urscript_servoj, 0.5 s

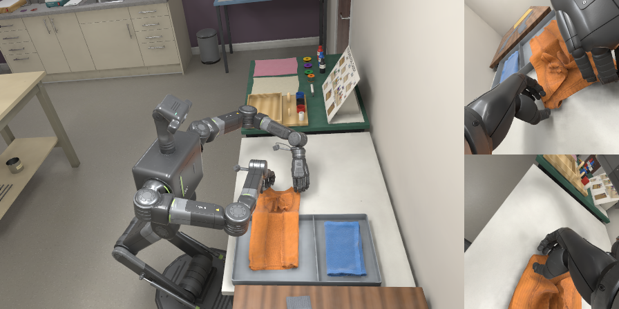R joints 83 -9 -92 86 76 -56 1, 318 241 32, 0 -8 -100, -8 99 -8, 28, tips 15 25 125, 21 68 125, 4 68 125, -13 69 121, -28 71 109. L joints 61 65 -62 94 112 -61 -60, 472 282 31, 3 -10 -99, -26 96 -10, 29, tips 15 -25 125, 21 -69 125, 4 -68 125, -12 -69 121, -27 -71 109. Torso joints 225. Base. Camera 804 -1028 1305, -34 71 -61, 93 34 -13
servoj([1.4411, -0.1589, -1.6074, 1.5083, 1.3329, -0.9861, 0.0219]) # right
rq_move(180) # right
set_thumb([0.015, 0.025, 0.125]) # right
set_index([0.021, 0.068, 0.125]) # right
set_middle([0.004, 0.068, 0.125]) # right
set_ring([-0.013, 0.069, 0.121]) # right
set_little([-0.028, 0.071, 0.109]) # right
servoj([1.0665, 1.1419, -1.0850, 1.6349, 1.9524, -1.0591, -1.0510]) # left
rq_move(179) # left
set_thumb([0.015, -0.025, 0.125]) # left
set_index([0.021, -0.069, 0.125]) # left
set_middle([0.004, -0.068, 0.125]) # left
set_ring([-0.012, -0.069, 0.121]) # left
set_little([-0.027, -0.071, 0.109]) # left
set_torso([0.225])
set_base([0.000, 0.000, 0.0000])

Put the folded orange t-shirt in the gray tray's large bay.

servoj([1.4237, -0.1580, -1.6210, 1.5035, 1.3164, -0.9724, 0.0197]) # right
rq_move(179) # right
set_middle([0.004, 0.069, 0.125]) # right
set_ring([-0.013, 0.069, 0.122]) # right
servoj([1.0501, 1.1335, -1.0878, 1.6264, 1.9471, -1.0432, -1.0633]) # left
set_thumb([0.015, -0.024, 0.125]) # left
set_middle([0.004, -0.069, 0.125]) # left
set_ring([-0.012, -0.069, 0.122]) # left
set_little([-0.028, -0.071, 0.110]) # left
